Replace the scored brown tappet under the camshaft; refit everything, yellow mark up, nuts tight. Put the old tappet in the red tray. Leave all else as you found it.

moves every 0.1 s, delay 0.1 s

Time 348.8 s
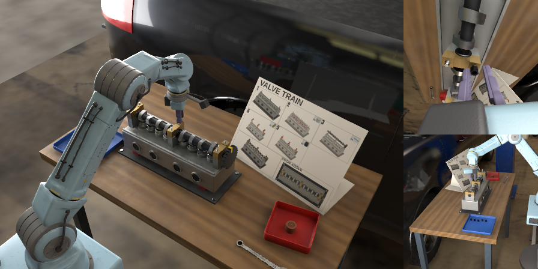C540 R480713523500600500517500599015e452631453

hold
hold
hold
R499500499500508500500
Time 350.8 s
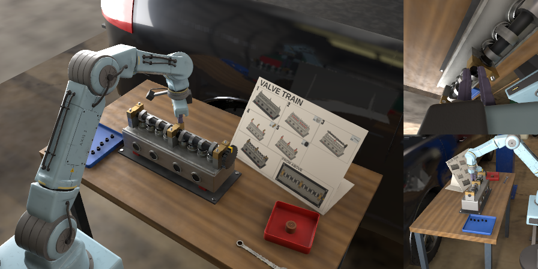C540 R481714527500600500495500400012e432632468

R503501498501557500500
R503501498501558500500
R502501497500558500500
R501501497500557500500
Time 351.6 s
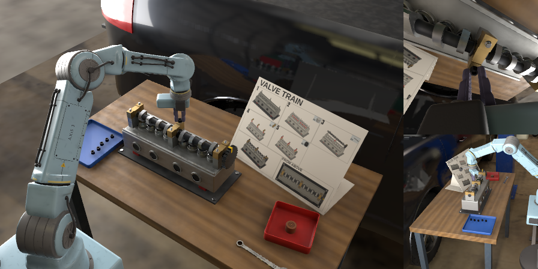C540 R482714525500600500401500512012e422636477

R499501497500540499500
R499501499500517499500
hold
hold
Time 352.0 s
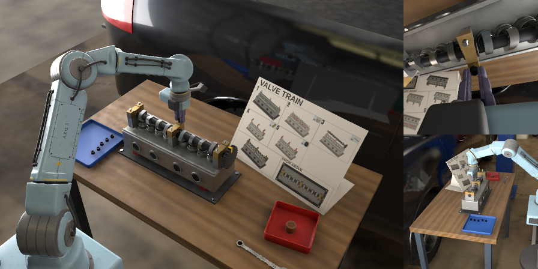C540 R482714524500600500423500564012e417639480

R500501499500499500510
R500501499500500500509
hold
hold
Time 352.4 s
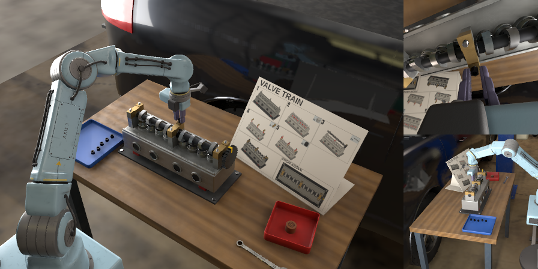C540 R482714524500600500424500565021e417639480

R501500500500498500500
R502499499500492500500
R504499499500483500500
R504499501500466500500
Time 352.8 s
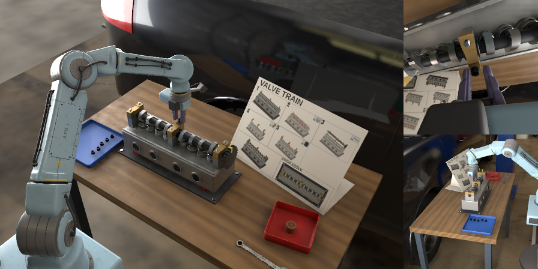C540 R482714524500600500418500558021e419638479

R503500504500451500500
R501500505500445500500
R499500505499444500500
R499499505499445500500
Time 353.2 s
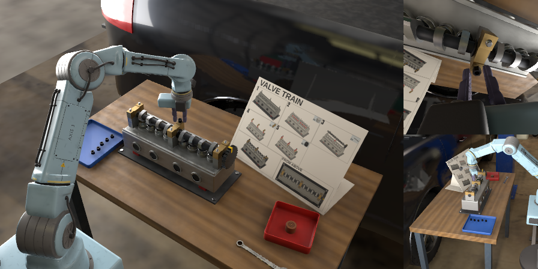C540 R483714525500600500401500489021e425635475

R498500505500445500500
R497500504500445500500
R496500503500444500500
R495500502499445500500
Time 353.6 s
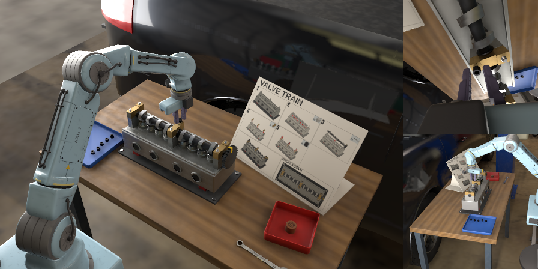C540 R482714527501600500434500425021e429633471

R495500501499445500500
R495500501499445500500
R496500499500445500500
R495500498500445500500
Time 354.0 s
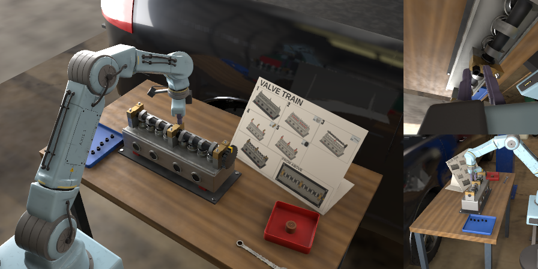C540 R480714528501600500511500401021e434632467

R495500497499445500500
R497500497499445500500
R498500496500444500500
R498500495500444500500
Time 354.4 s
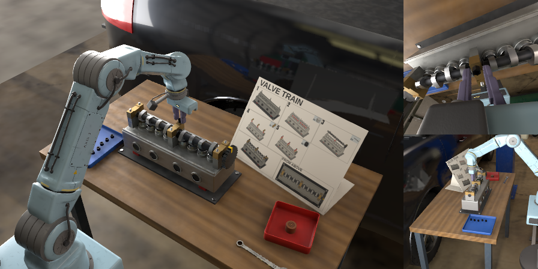C540 R479714526500600500586500450021e440630461

R499500495499445500500
R500500495499445500500
R501500495500445501500
R502499496500447501500
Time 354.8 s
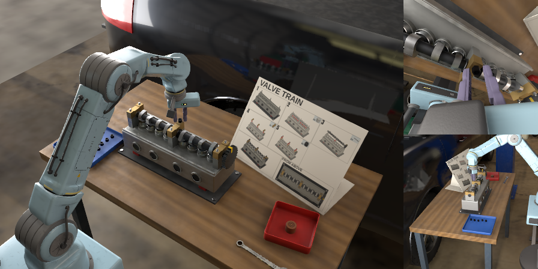C540 R478714524500600500595500531021e445629457

R503500496500447500500
R504500497500447500500
R504500498500451500500
R504500501500464500500
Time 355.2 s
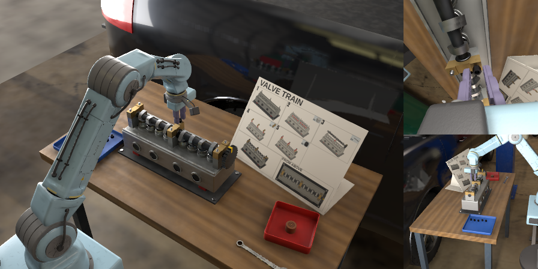C540 R480713523500600500544500590021e451630453

R502500502500479500500
R501500502500491500500
hold
R500500500500500500500
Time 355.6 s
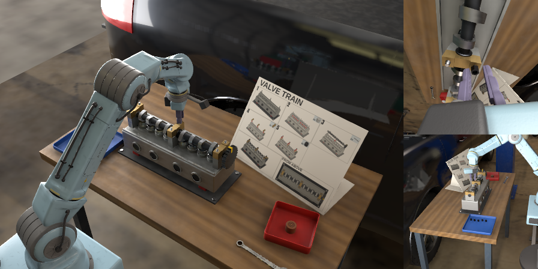C540 R480713523500600500517500599021e452631453

hold
R500500500500500500479
hold
hold
hold
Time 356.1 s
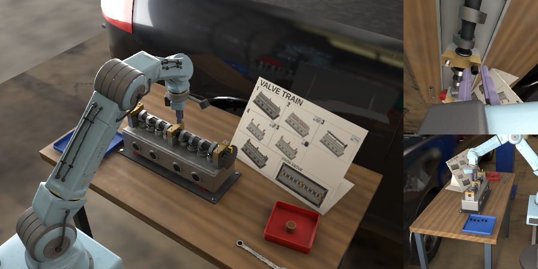C540 R481713523500600500517500599013e452631453

hold
hold
R499500499500504500500
R499500499500522500500
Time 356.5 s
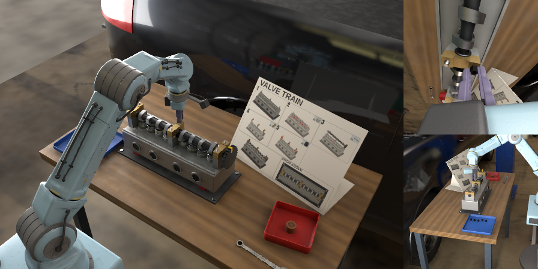C540 R481713523500600500517500599012e452631453

R498500500500542500500
R497500500500552500500
R498500501500554500500
R498500502500555500500
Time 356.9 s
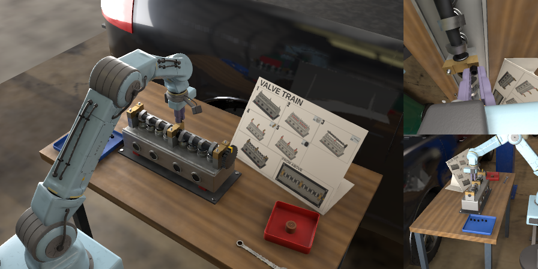C540 R480713524500600500571500570012e447630456

R499500502500555500500
R499500502500556500500
R500500503500555500500
R501500503500555500500
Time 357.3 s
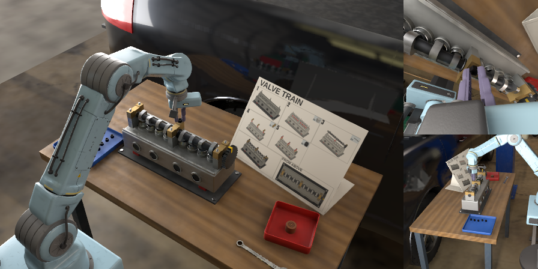C540 R479714525500600500600500505012e443630459

R502500502500555500500
R502500502501555500500
R503500502501557499500
R504500501500557500500
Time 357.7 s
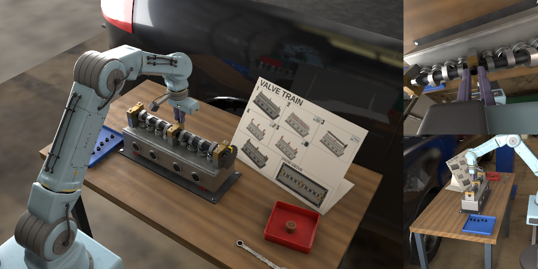C540 R480714526500600500562500422012e437630464

R504500500500557500500
R504500500500558500500
R504500499500558500500
R504500498500557500500
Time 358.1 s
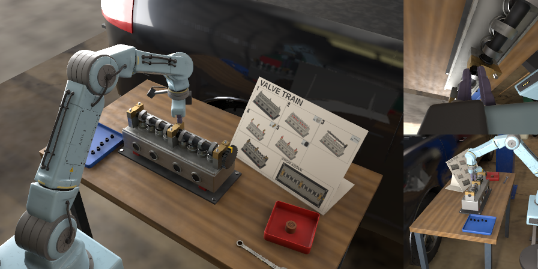C540 R481714527500600500480500402012e432632469

R504500497500558500500
R503500496500557500500
R503500496500558500500
R502500495500558500500
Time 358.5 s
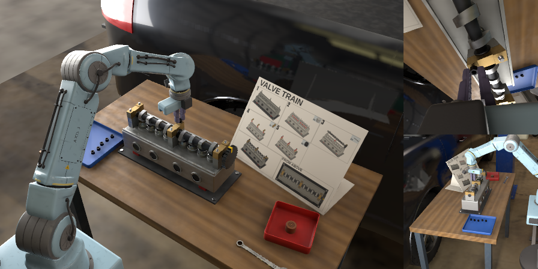C540 R482714526500600500418500443012e427633472

R501500495500557499500
R500500495500557499500
R500500495500558500500
R499500496500547500500
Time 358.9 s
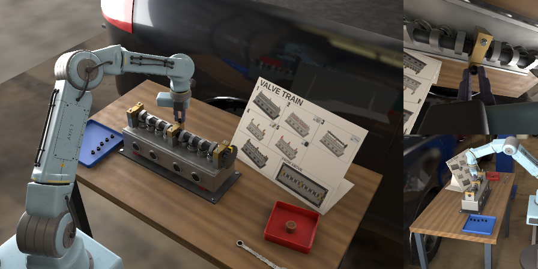C540 R482714525500600500407500536012e419637479

R500500497500524500500
hold
R500500498
hold
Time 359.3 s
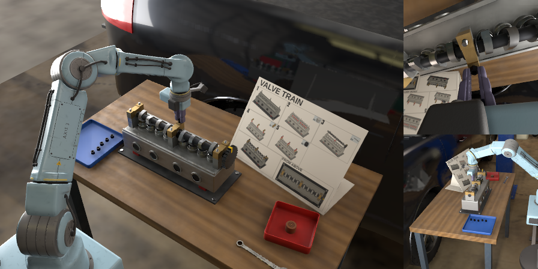C540 R482714524500600500424500564012e417639480

R500500498500499500510
R500500498500499500509
hold
hold
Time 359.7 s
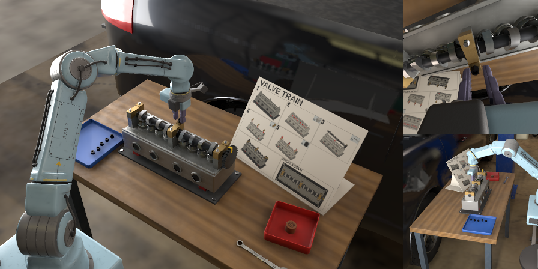C540 R482714524500600500423500564021e417638480

R501500500499497500500
R503499499499492500500
R504500500500480500500
R503500502500462500500
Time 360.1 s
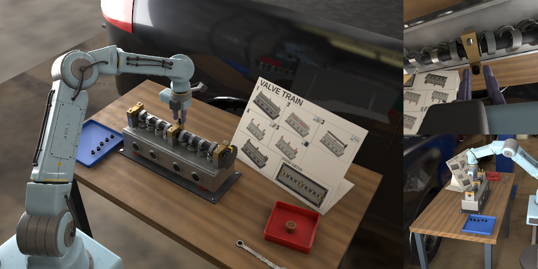C540 R483714524500600500418500557021e418638480

R502500504500449500500
R501500505500446500500
R500499505500445500500
R498500505500444500500
